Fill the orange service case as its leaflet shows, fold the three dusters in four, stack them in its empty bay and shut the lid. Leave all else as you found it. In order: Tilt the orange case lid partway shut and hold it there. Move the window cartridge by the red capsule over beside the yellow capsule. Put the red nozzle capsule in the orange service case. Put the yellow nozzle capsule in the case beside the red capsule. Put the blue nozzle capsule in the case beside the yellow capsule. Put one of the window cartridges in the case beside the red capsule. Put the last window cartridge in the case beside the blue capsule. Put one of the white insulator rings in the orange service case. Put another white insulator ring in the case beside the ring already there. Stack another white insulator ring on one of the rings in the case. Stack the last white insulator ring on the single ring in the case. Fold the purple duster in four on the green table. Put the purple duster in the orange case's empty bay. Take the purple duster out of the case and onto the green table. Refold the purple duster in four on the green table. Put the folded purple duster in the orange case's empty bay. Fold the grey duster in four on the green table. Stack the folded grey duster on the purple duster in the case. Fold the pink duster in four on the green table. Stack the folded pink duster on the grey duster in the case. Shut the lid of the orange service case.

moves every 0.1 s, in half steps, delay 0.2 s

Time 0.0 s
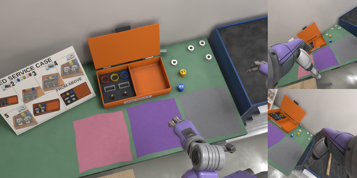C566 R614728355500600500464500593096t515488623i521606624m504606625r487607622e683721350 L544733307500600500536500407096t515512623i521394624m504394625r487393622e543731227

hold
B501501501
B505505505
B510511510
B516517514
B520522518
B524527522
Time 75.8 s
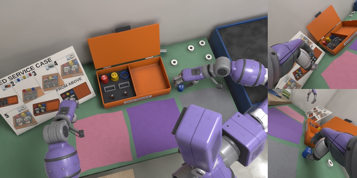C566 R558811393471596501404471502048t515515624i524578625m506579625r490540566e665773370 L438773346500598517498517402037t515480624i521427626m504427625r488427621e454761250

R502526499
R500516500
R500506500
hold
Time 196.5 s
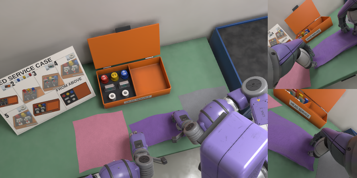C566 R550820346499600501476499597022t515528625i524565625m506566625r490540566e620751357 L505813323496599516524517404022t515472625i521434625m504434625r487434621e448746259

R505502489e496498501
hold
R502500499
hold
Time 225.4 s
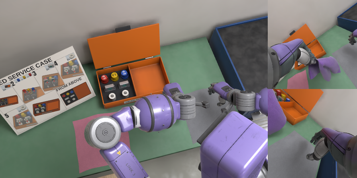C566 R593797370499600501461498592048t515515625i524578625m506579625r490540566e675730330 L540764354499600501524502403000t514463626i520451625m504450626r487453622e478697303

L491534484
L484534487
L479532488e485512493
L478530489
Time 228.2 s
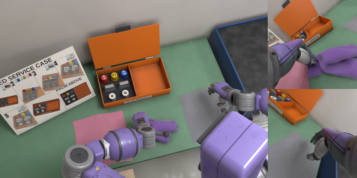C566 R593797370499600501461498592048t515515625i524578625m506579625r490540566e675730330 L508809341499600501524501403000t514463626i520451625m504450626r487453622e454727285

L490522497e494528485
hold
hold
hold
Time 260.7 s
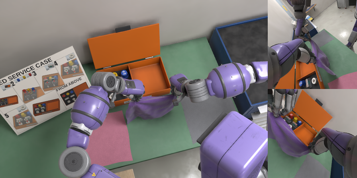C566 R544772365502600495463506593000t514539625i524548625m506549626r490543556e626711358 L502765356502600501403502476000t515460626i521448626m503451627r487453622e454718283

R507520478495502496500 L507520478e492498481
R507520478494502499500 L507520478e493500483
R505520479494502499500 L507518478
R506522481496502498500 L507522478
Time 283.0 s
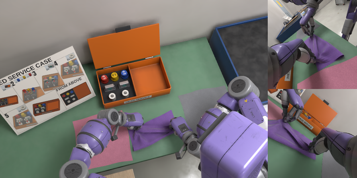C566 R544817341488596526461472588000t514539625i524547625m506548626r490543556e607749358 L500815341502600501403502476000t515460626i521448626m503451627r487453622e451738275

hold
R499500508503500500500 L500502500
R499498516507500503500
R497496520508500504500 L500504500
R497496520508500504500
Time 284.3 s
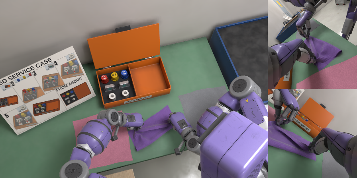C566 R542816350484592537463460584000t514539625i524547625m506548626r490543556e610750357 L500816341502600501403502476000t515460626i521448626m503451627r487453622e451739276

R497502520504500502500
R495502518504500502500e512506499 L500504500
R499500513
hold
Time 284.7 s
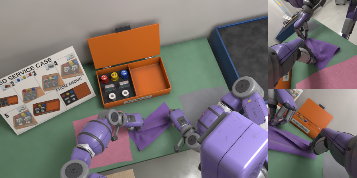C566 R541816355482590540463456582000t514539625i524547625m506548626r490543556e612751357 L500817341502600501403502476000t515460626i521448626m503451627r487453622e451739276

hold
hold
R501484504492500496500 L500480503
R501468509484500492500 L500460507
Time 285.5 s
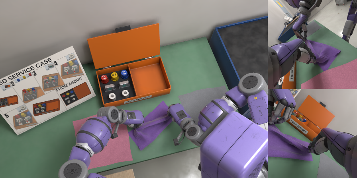C566 R542808357488595527461470587000t514539625i524547625m506548626r490543556e617743359 L501807343502600501403502476000t515460626i521448626m503451627r487453622e451736276

R500460517489500495500 L502456516
R500460517489500495500 L499454520
R500462517492500496500 L499458520e505478514
R499460520492500496500 L497456524
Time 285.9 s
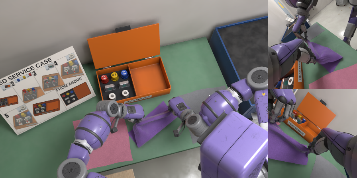C566 R542800360491598519460479589000t514539625i524548625m506548626r490543556e621734360 L501797347502600501403502476000t515460626i521448626m503451627r487453622e451732277

R499462520492500496500 L497456524
R498462521493500497500 L497458524
R499462520493500497500e512466499 L499458523
R499462520493500497500e512464499 L497456524
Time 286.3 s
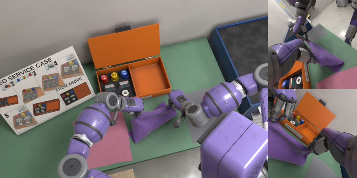C566 R542792364494599514460484590000t514539625i524548625m506548626r490543556e624728360 L501788351502600501403502476000t515460626i521448626m503451627r487453622e452728280

R499462520493500497500 L497456524
R497462520493500497500 L497458524
R498462521493500497500 L497458524e511478519
R499462520495500496500 L497458524e512474516
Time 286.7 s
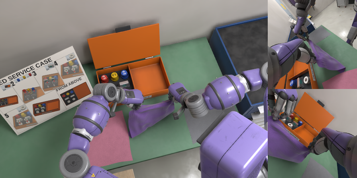C566 R542785368495599510460489591000t514539625i524548625m506548626r490543556e626721359 L500780356502600501403502476000t515460626i521448626m503451627r487453622e454725284

R499462520495500496500 L497456524
R498462518495500496500 L499460523
R498464518494500499500 L499460523
R498462518496500498500 L497456524
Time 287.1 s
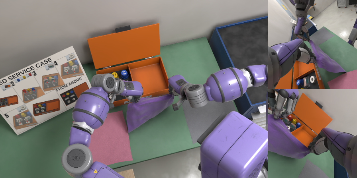C566 R542777372498600506459494591000t514539625i524548625m506548626r490543556e627717359 L500771361502600501403502476000t515460626i521448626m503451627r487453622e456721287

R498462518 L496454522
R497462517497500500500e499478496 L498458521
R497462517497500500500e501474494 L498456521
R499466516 L499460520
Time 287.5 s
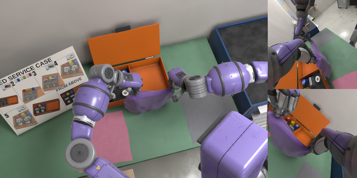C566 R541769376499600503460497591000t514539625i524548625m506548626r490543556e628712358 L499762366502600501403502476000t515460626i521448626m503451627r487453622e460717292

R500478510 L499474513
L499492506
hold
hold
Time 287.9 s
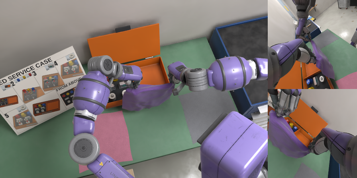C566 R541764378499600502459497591000t514539625i524548625m506548626r490543556e628710357 L499757369502600500403502476000t515460626i521448626m503451627r487453622e462715294

hold
R500500500
R500500500497500500500
hold
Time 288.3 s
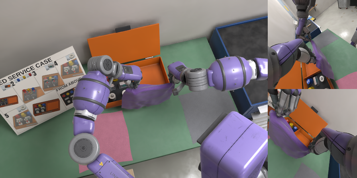C566 R541764378499600503459497591000t514539625i524548625m506548626r490543556e628710357 L499757369502600501403502476000t515460626i521448626m503451627r487453622e462715294

R500500500500500500500
hold
hold
hold
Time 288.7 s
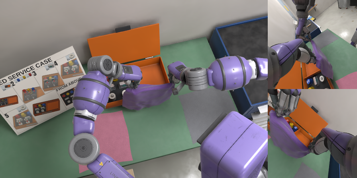C566 R541764378499600502459498591000t514539625i524548625m506548626r490543556e628710357 L499757369502600501403502476000t515460626i521448626m503451627r487453622e462715294

hold
hold
hold
hold
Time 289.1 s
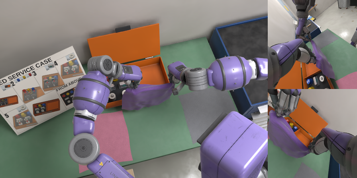C566 R541764378499600502459498591000t514539625i524548625m506548626r490543556e628710357 L499757369502600501403502476000t515460626i521448626m503451627r487453622e462715294

hold
hold
hold
hold
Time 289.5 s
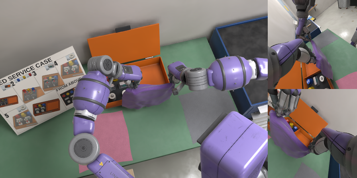C566 R541764378499600502459498591000t514539625i524548625m506548626r490543556e628710357 L499757369502600501403502476000t515460626i521448626m503451627r487453622e462715294

hold
hold
hold
hold
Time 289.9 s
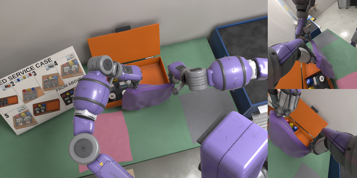C566 R541764378499600502459498591000t514539625i524548625m506548626r490543556e628710357 L499757369502600501403502476000t515460626i521448626m503451627r487453622e462715294

hold
hold
hold
hold
hold
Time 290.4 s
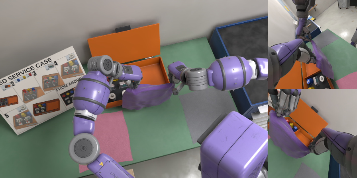C566 R541764378499600502459498591000t514539625i524548625m506548626r490543556e628710357 L499757369502600501403502476000t515460626i521448626m503451627r487453622e462715294

R504510492499500498500 L504510492
R508518487496500498500 L508520484
R510522483496500498500 L509524479
R512522482494500499500 L509522479e487502482
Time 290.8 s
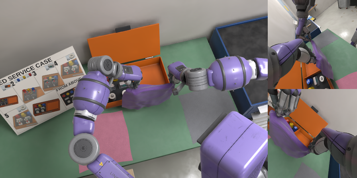C566 R542765377500600501459499591000t514539625i524548625m506548626r490543556e628710357 L500758367502600501403502476000t515460626i521448626m503451627r487453622e461716293

R511522480494500499500 L508524480
R509522481496500498500 L509522479
R508522480496500498500 L509524479
R508520480496500498500 L507522478
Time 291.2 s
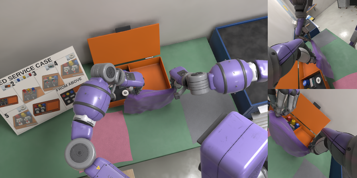C566 R544770373501600498459502591000t514539625i524548625m506548626r490543556e629712357 L502763363502600501403502476000t515460626i521448626m503451627r487453622e458717289

R508520480496500498500 L507524478
R508522480 L507522478
R508522480497500500500 L507522478
R508520480496500498500 L507522478
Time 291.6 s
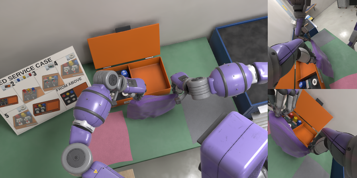C566 R545774368502600495459505591000t514539625i524548625m506548626r490543556e630714358 L504768358502600501403502476000t515460626i521448626m503451627r487453622e456719286

R507520478 L508524477
R507522478496500498500 L507522478
R505522479 L507522478e492502486
R506520481 L507522478
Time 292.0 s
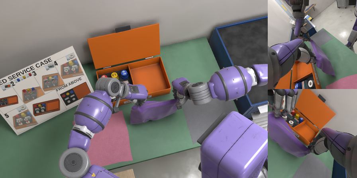C566 R547779364503600493460507591000t514539625i524548625m506548626r490543556e630717358 L505773354502600501403502476000t515460626i521448626m503451627r487453622e454721282

R507520478499498498500e498502501 L507522478
R507522478496500498500 L507522478
R505522479 L505524477
R506522481 L505524477
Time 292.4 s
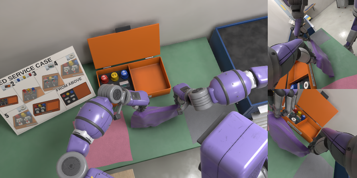C566 R548783359504600492459509591000t514539625i524548625m506548626r490543556e629718358 L506777349502600501403502476000t515460626i521448626m503451627r487453622e452722279

R508522480 L507524478
R507520478499500498500 L505522479
R505522479 L505524479
R506522481497500500500 L505524479
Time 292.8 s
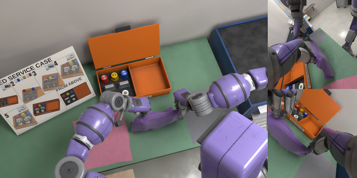C566 R550788355504599491460510591000t514539625i524548625m506548626r490543556e628721359 L508782344502600501403502476000t515460626i521448626m503451627r487453622e450724276

R506522481 L505524479
R506522481 L507522478
R505522479 L505524477e496502491
R507522478499500498500e492510503 L504524478
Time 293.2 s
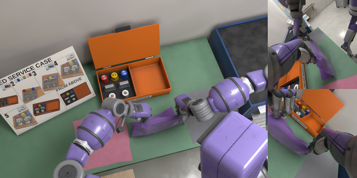C566 R551792351505599489460512591000t514539625i524548625m506548626r490543556e628724359 L509787340502600501403502476000t515460626i521448626m503451627r487453622e449726273

R505522479e490508503 L505524479
R503520480497500500500 L505522479
R505524479 L505526477
R506522481 L505522479
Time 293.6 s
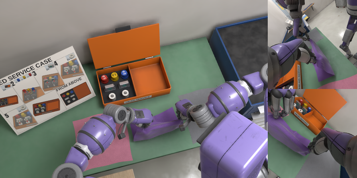C566 R552797346505599489460513591000t514539625i524548625m506548626r490543556e626726360 L510792335502600501403502476000t515460626i521448626m503451627r487453622e448727271

R505514489 L504514488
R502504496
hold
hold
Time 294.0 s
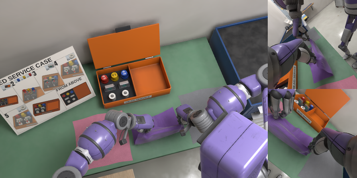C566 R553800343505599488460513591000t514539625i524548625m506548626r490543556e625729360 L511796332502600501403502476000t515460626i521448626m503451627r487453622e448728269

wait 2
R495502506507500503500 L494504509
R490504514515500507500 L489508515
R489506515519498509500 L487512519
R489506515519498509500 L488512521
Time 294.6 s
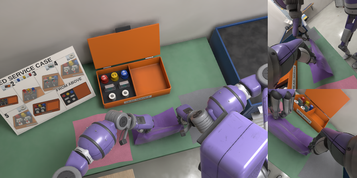C566 R552801344504599491460510591000t514539625i524548625m506548626r490543556e625730360 L510797333502600501403502476000t515460626i521448626m503451627r487453622e448729270

R489508515517500507500 L489512520
R489508515519502509500e484512502 L488514518
R489510513519500509500e484512502 L487514516
R489510513519500509500 L487514516
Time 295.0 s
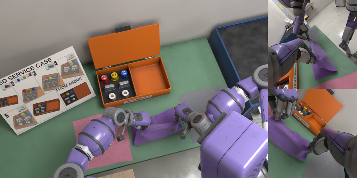C566 R549802348497600506460494591000t514539625i524548625m506548626r490543556e622733360 L507800338502600500403502476000t515460626i521448626m503451627r487453622e449731273

R490512514517500507500 L489516515
R492512513517500507500 L489518515
R492514513520500508500 L489518515
R492516513520500508500 L489518515
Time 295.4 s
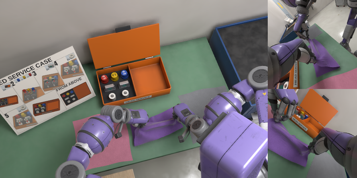C566 R547804351492598517460481590000t514539625i524548625m506548626r490543556e620737360 L505803341502600500403502476000t515460626i521448626m503451627r487453622e450733275

R492516513519500509500 L490520514
R493518510519500509500e485520496 L492520513501500502500
R494518509519500509500e483520497 L493522510
R495520511517500507500 L493524510
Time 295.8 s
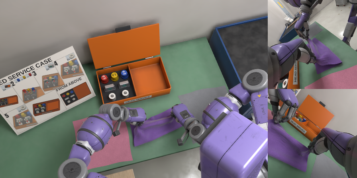C566 R545807354486594531462466586000t514539625i524548625m506548626r490543556e617742359 L503807344502600500403502476000t515460626i521448626m503451627r487453622e451735277

R495522511515500507500 L494526509
R497522510515500507500e499536491 L494522509
R498524504511500505500e505540489 L496524505e507506510
R500524500507500503500e506536488 L496524505
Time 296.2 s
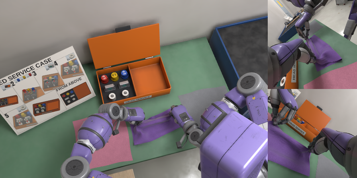C566 R543811357481589542464454581000t514539625i524547625m506548626r490543556e615748358 L502812346502600501403502476000t515460626i521448626m503451627r487453622e452738279

R500522500504500502500e507528490 L497524502
R500524497e507526490 L499524498
Re505516494 L500516497
R502506499
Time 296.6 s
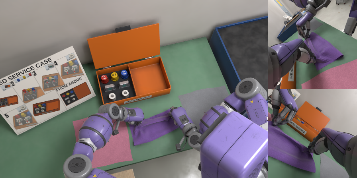C566 R543816357480586546465450579000t514539625i524547625m506548626r490543556e616754356 L501817347502600501403502476000t515460626i521448626m503451627r487453622e454740281

hold
hold
hold
hold
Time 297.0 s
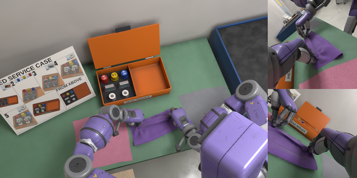C566 R543817357479586546465449579000t514539625i524548625m506548626r490543556e616755356 L501818346502600501403502476000t515460626i521448626m503451627r487453622e454740281

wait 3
R503502500492500496500
R503500498484500492500
R502498496481500491500
R499496496483500493500
R499496496483500493500
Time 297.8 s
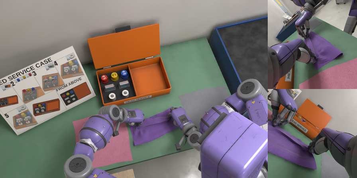C566 R544817356483591539463458583000t514539625i524548625m506548626r490543556e618753356 L501818346502600501403502476000t515460626i521448626m503451627r487453622e454740281

R503498493481500491500
R503500493481500491500e502480506
R501502494483500493500
R498502494483500493500
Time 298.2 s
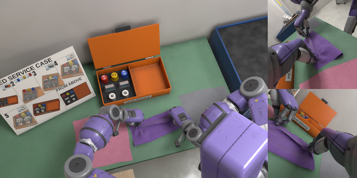C566 R544817355488596527461471587000t514539625i524548625m506548626r490543556e619750357 L501818346502600501403502476000t515460626i521448626m503451627r487453622e454740281

R501502494484500492500
R500500497489500495500
hold
hold
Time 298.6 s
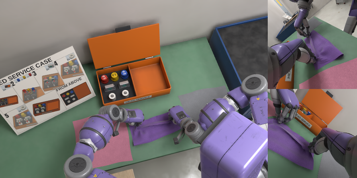C566 R544817353493598516460482590000t514539625i524548625m506548626r490543556e619747358 L501818346502600501403502476000t515460626i521448626m503451627r487453622e454740280

R502500499m499493496 Lt502479493
Rt502508497i499500500m500500498r500499502 Lt501488496i499505498m501499498r499494501
R500498500t501494499i501513501m500514499r500499505 Lt501505499i500491501m500484501r499482502
R500498500t501483500i501521501m500519500r500498509 Lt501515498i499486499m501481500r500480500
Rt500480500i499520499m500519500r500498508 Lt500521499i500481500m501480500r500482499
R500498500t500486500i499515499m500513500r500499505 Lt500516499i500485499m501489498r501490498
